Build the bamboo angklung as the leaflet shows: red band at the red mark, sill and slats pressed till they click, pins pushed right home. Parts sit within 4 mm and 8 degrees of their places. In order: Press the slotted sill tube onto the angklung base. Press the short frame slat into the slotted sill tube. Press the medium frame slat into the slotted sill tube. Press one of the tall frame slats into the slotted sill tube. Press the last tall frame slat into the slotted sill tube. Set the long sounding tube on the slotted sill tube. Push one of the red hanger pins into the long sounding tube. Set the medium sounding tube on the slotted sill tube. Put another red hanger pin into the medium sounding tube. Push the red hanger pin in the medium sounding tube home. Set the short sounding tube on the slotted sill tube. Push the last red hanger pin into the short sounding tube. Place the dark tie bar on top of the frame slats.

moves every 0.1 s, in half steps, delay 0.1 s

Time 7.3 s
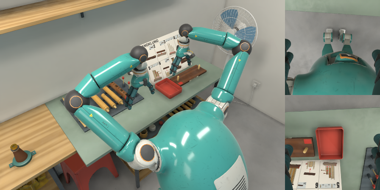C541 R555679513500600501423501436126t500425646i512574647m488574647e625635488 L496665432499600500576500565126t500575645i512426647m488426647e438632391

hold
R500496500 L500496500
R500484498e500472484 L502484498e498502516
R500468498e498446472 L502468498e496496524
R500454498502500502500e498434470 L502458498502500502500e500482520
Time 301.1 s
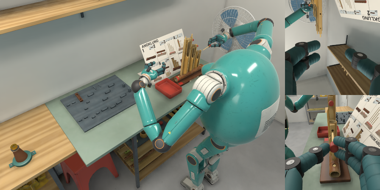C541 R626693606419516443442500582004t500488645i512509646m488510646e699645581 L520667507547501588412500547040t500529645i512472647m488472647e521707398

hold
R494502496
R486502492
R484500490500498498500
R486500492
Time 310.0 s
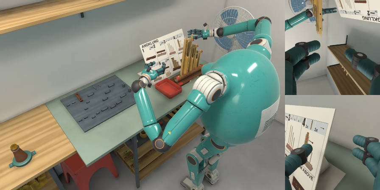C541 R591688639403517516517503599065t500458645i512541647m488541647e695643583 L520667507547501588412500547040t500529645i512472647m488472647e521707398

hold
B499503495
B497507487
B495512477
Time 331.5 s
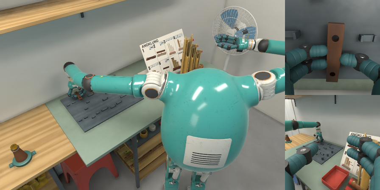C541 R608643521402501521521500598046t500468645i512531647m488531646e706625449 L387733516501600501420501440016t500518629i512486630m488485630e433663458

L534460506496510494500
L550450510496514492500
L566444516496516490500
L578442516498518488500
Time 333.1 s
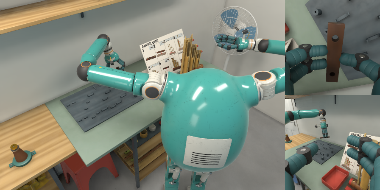C541 R608643521402501521521500598046t500468645i512531647m488531646e706625449 L460694530528596502404528490016t500518629i512486630m488485630e432642454

L598454515506518500500
L596450513506518502500
L594448513504520504500
L594446513504520504500
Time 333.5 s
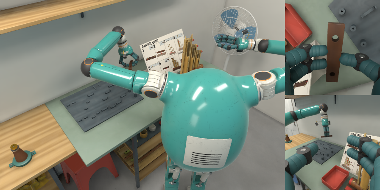C541 R608643521402501521521500598046t500468645i512531647m488531646e706625449 L482683532526596502404526505016t500518629i512486630m488485630e434643463

L594442513502522506500e539512590
L594440515502522508500e547484590
L594440515502522508500e554464584
L594440515500522508500e562452580
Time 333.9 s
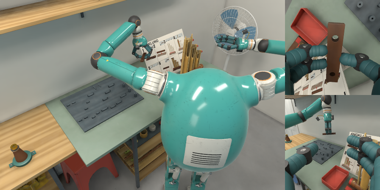C541 R608643521402501521521500598046t500468645i512531647m488531646e706625449 L505670535520598499405519523016t500518629i512486630m488485630e446643487

L594440517500524510500e570444576
L594442519500524510500e578438570
L594442519500524510500e584432562
L596444521502526510500e590428553
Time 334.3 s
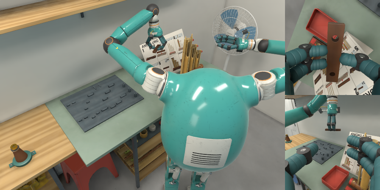C541 R608643521402501521521500598046t500468645i512531647m488531646e706625449 L523658538512599496408513538016t500518629i512486630m488485630e458633500

L598450525500526510500e598426543
L598454529500528508500e604426533
L598462533500528508500e610432523
L600474537502526506500e616440517
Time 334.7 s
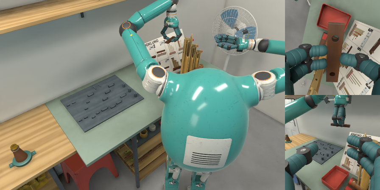C541 R608643521402501521521500598046t500468645i512531647m488531646e706625449 L544648544503600493417506556016t500518629i512486630m488485630e480617509

L600480543504526504500e618456511
L596496547504526504500e618484515
L590508549504524502500e612506513
L574520546504520498500
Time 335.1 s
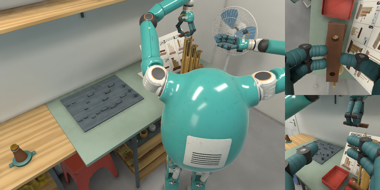C541 R608644521402501521521500598046t500468645i512531647m488531646e706625449 L565645554498600495430502571016t500518629i512486630m488485630e506608513

L560518540506516496500
L544522532504512496500
L530518522504508498500
L514510512
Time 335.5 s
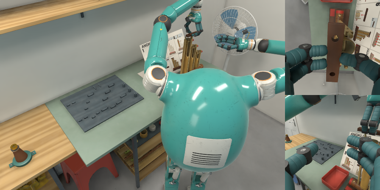C541 R608643521402501521521500598046t500468645i512531647m488531646e706625449 L577649562499600497438501578016t500518629i512486630m488485630e525612514

hold
L500500500
hold
hold
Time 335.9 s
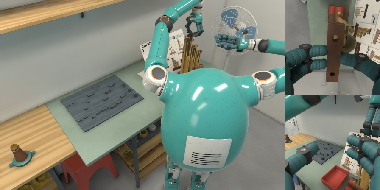C541 R608643521402501521521500598046t500468645i512531647m488531646e706625449 L578649563499600499439500579016t500518629i512486630m488485630e527613514

L494500504502500498500
L484500510502500496500
L480502512502498496500
L482502510502498496500t500496499m500505498
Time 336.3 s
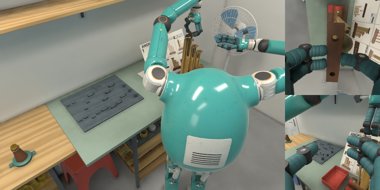C541 R608643521402501521521500598046t500468645i512531647m488531646e706625449 L576649564501600500439501579016t500518629i512486630m488485630e524613515

L484504512
L488504514
L494504508
hold
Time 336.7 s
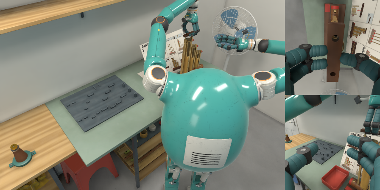C541 R608643521402501521521500598046t500468645i512531647m488531646e706625449 L573650567502600500438501578016t500519630i512486630m488486630e521614516

hold
hold
L500502500502502502500
L502504500
L502508500500502502500
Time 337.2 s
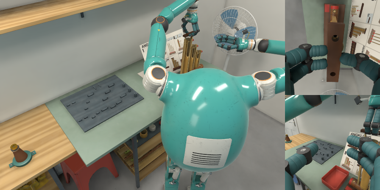C541 R608643521402501521521500598046t500468645i512531647m488531646e706625449 L573651567501600501439500579016t500519630i512486630m488486630e521614516

L500512500
L500510500
hold
hold
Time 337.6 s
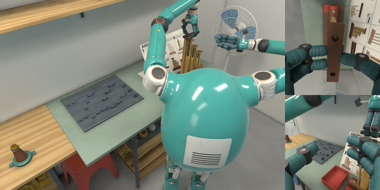C541 R608643521402501521521500598046t500468645i512531647m488531646e706625449 L573653567501600501439500579016t500519630i512486630m488486630e521615516

hold
hold
L500506500
L500512500
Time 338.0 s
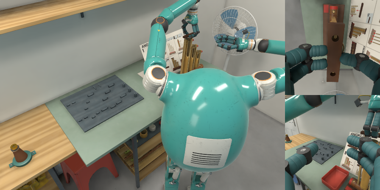C541 R608643521402501521521500598046t500468645i512531647m488531646e706625449 L573653567501600501439500579016t500519630i512486630m488486630e521615516

L500516502
L500514502
L500508500
hold
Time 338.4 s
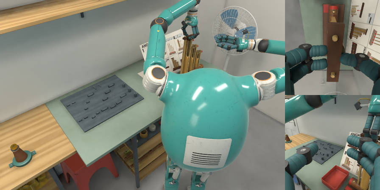C541 R608643521402501521521500598046t500468645i512531647m488531646e706625449 L573656567501600501439500579016t500519630i512486630m488486630e520616517

L500502500
hold
Lt500496498i500503499m500503498
Lt500499500i500501500m500501500
Lt500501500i500499500m500499500
Lt500502500i500498500m500498500
Lt500504500i500496500m500496500
Lt500505500i500495500m500495500
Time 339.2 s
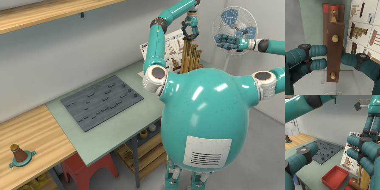C541 R608643521402501521521500598046t500468645i512531647m488531646e706625449 L573656567501600501439500579018t500520630i512485630m488485630e520616517

Lt500505500i500493500m500493500
Lt500502500
hold
Lt500499500
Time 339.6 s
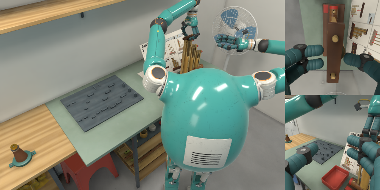C541 R608643521402501521521500598046t500468645i512531647m488531646e706625449 L573656567501600501439500579029t500525629i512479630m488479630e520616517

hold
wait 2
L500482498
L502466496e510478490
L512468484
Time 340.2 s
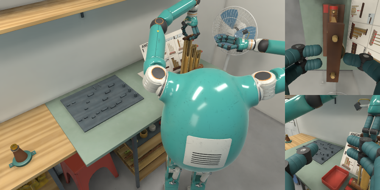C541 R608643521402501521521500598046t500468645i512531647m488531646e706625449 L573653566501600501439500579030t500524629i512477631m488477630e521614516

L520478472
L520486470502506502500
L516490476504512506500
L512492480508518510500
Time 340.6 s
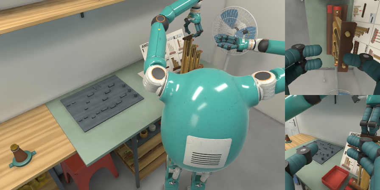C541 R608643521402501521521500598046t500468645i512531647m488531646e706625449 L577649562500600502441499580030t500524629i512477631m488477630e521611515

L508494478510524514500
L506496478512528516500
L504496480512528516500
L502498482512530516500
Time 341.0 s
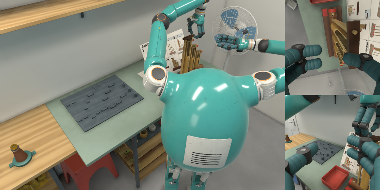C541 R608643521402501521521500598046t500468645i512531647m488531646e706625449 L578648557491599510456487589030t500524629i512477631m488477630e522609513

L502500484512532516500
L500500486512530516500e498482490
L498498486512530518500
L496498486512532518500
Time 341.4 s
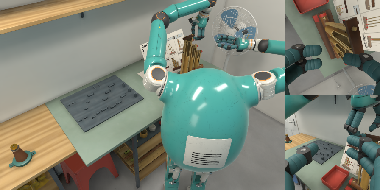C541 R608643521402500521521500598046t500468645i512531647m488531646e706625449 L578647554481595524483473595030t500524629i512477631m488477630e521605511

L496504486510530518500
L496502488512530516500
L494500488512532516500
L494502488510530516500
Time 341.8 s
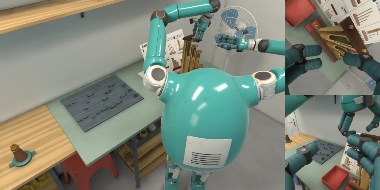C541 R608643521402501521521500598046t500468645i512531647m488531646e706625449 L578647551476590536506465593030t500524629i512477631m488477630e520603510

L494502488512530516500
L494502488512530516500
L494502486512530518500
L494502486512530518500e488486492
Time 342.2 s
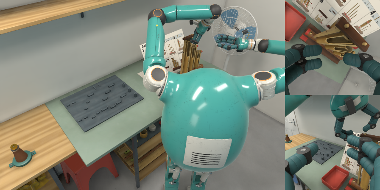C541 R608643521402501521521500598046t500468645i512531647m488531646e706625449 L576648549475583549532459585030t500524629i512477631m488477630e517601510

L494502488512532516500e484486492
L494502488510532516500e482490494
L494502486510530516500e484490494
L494502486512530516500
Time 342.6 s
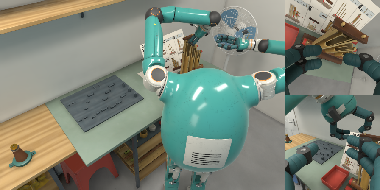C541 R608643521402501521521500598046t500468645i512531647m488531646e706625449 L575648546478575562557458571030t500524629i512477631m488477630e513599508

L494502486512530518500
L494500486512530516500
L494502486512532516500
L494502486512532516500
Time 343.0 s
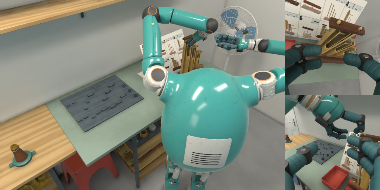C541 R608643521402501521521500598046t500468645i512531647m488531646e706625449 L574648543485566573576461551030t500524629i512477631m488477630e509597507

L494502486512530516500
L496502484512530516500
L494502484512530516500
L492502484510530516500
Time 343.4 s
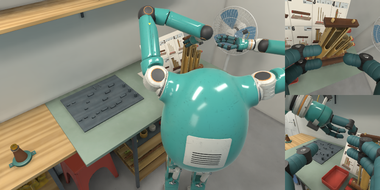C541 R608643521402501521521500598046t500468645i512531647m488531646e706625449 L573648540496558582591468528030t500524629i512477631m488477630e504596506

L492500484510528516500
L494500486510524514500
L496502488508522512500
L496502492506516508500
